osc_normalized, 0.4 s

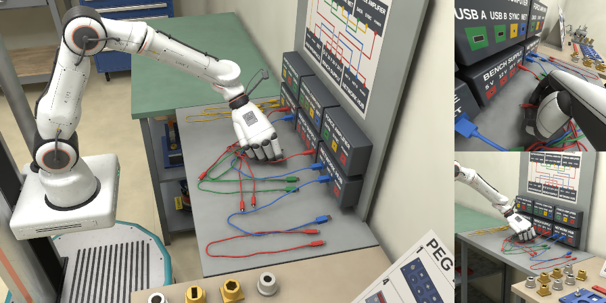R 708 -24 -1, 38 5 -92, 13 -99 0, 5, tips 25 48 155, 25 85 157, 9 63 100, -14 57 91, -30 55 84. Base. Camera 428 -953 775, 11 78 -62, 99 -16 -3

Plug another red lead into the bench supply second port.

[0.002, 0.002, -0.016, 0.000, 0.000, 0.000, 0.93, 0.000, 0.000, 0.000, 0.000, 0.000, 0.000, 0.002, -0.010, 0.022, 0.000, 0.000, 0.007, 0.000, 0.000, 0.000, 0.000, 0.000, 0.000]
